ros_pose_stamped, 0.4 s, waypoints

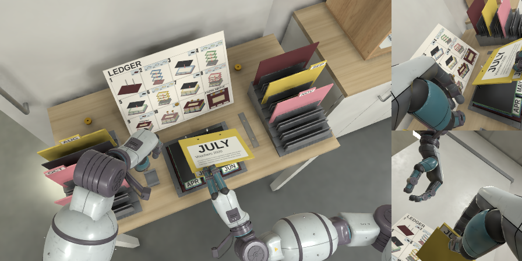R 745 10 192, 95 3 -30, 29 6 95, 0, tips 23 48 153, 26 69 154, 7 64 152. L 833 161 257, 0 0 -100, -73 68 0, 13, tips 21 -42 153, 33 -75 155, 9 -75 155. Base. Camera 539 124 1114, 35 -13 -93, -36 -93 -1
right_pose: {position: {x: 0.7449, y: 0.0098, z: 0.1917}, orientation: {x: 0.546, y: 0.592, z: 0.415, w: 0.424}}
right_gripper: {position: 0.0000}
right_thumb: {thumb_x: 0.0226, thumb_y: 0.0481, thumb_z: 0.1533}
right_index: {index_x: 0.0259, index_y: 0.0685, index_z: 0.1535}
right_middle: {middle_x: 0.0067, middle_y: 0.0644, middle_z: 0.1522}
left_pose: {position: {x: 0.8329, y: 0.1608, z: 0.2568}, orientation: {x: -0.397, y: 0.918, z: 0.001, w: 0.003}}
left_gripper: {position: 0.0126}
left_thumb: {thumb_x: 0.0214, thumb_y: -0.0418, thumb_z: 0.1528}
left_index: {index_x: 0.0333, index_y: -0.0746, index_z: 0.1545}
left_middle: {middle_x: 0.0090, middle_y: -0.0750, middle_z: 0.1547}
base: {forward: 0.0000, left: 0.0000, turn_left: 0.000}

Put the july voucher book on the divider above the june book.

right_pose: {position: {x: 0.7192, y: 0.0394, z: 0.1368}, orientation: {x: 0.468, y: 0.526, z: 0.492, w: 0.511}}
right_thumb: {thumb_x: 0.0267, thumb_y: 0.0788, thumb_z: 0.1397}
right_index: {index_x: 0.0292, index_y: 0.0501, index_z: 0.1452}
right_middle: {middle_x: 0.0070, middle_y: 0.0549, middle_z: 0.1466}
left_pose: {position: {x: 0.8329, y: 0.1607, z: 0.2566}, orientation: {x: -0.398, y: 0.917, z: 0.001, w: 0.004}}
left_gripper: {position: 0.0125}
left_thumb: {thumb_x: 0.0213, thumb_y: -0.0417, thumb_z: 0.1528}
left_index: {index_x: 0.0336, index_y: -0.0751, index_z: 0.1547}
left_middle: {middle_x: 0.0084, middle_y: -0.0742, middle_z: 0.1546}
base: {forward: 0.0000, left: -0.0001, turn_left: 0.000}
